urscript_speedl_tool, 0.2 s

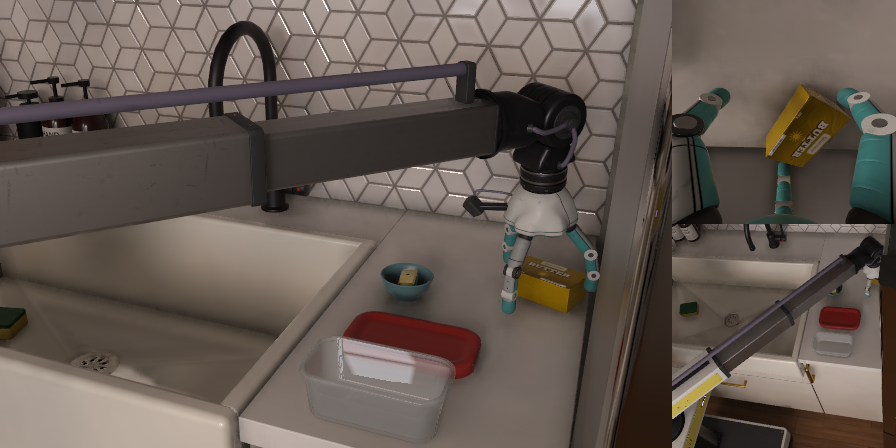R 284 459 884, 8 99 9, 67 -12 73, 130, tips 0 -73 147, 63 36 147, -63 36 147. Camera 495, 0 39 92, 100 0 0

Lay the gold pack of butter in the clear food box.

speedl(in_tool([0.002, -0.003, 0.016, 0.00, 0.00, 0.00]), a=5)
rq_move(21)
set_thumb([0.000, 0.000, 0.000])
set_index([0.000, 0.000, 0.000])
set_middle([0.000, 0.000, 0.000])
